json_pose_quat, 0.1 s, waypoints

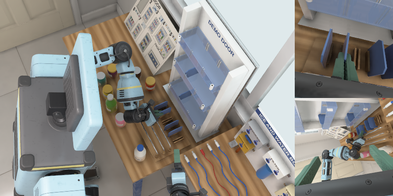R 474 -191 423, 19 87 -46, 6 -48 -88, 110. L 503 171 63, 73 23 -64, 29 -96 -1, 3. Base. Camera 253 -499 1712, 11 42 -90, 98 -18 4
{"right": {"position": [0.474, -0.191, 0.423], "rotation": [0.510, -0.854, 0.023, -0.099], "gripper": 0.110}, "left": {"position": [0.503, 0.171, 0.063], "rotation": [0.064, -0.897, -0.132, -0.418], "gripper": 0.003}, "base": [0.000, 0.000, 0.000]}

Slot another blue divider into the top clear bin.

{"right": {"position": [0.474, -0.191, 0.422], "rotation": [0.508, -0.856, 0.024, -0.098]}, "left": {"position": [0.504, 0.170, 0.098], "rotation": [0.062, -0.898, -0.131, -0.416], "gripper": 0.000}, "base": [0.000, 0.000, -0.001]}
